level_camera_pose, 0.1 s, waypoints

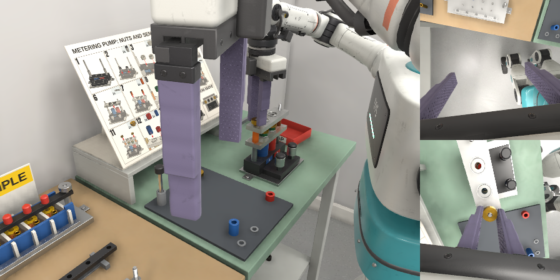R 120 383 840, 0 100 0, 52 0 -86, 26. L 2 184 303, 0 100 0, 31 0 95, 128. Base. Camera 549, 0 47 88, 100 0 0
R530596460500600500552500414026 L501546326500600500531500595128 B500500500

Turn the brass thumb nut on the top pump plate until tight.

R530596460500600500514500401000 L500546326 B500499500
